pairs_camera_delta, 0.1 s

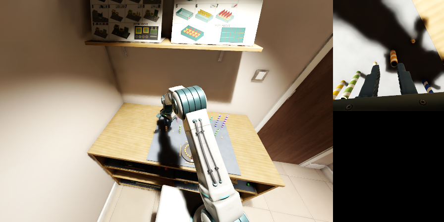R 9 99 859, 0 75 66, -80 -40 45, 29. Base. Camera 1549, 0 -75 -66

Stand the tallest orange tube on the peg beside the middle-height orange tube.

position x=-7 y=-1 z=+11 rotation rx=+0.3 ry=-0.8 rz=-0.3 | base forward=+0 left=+0 turn_left=+0.0
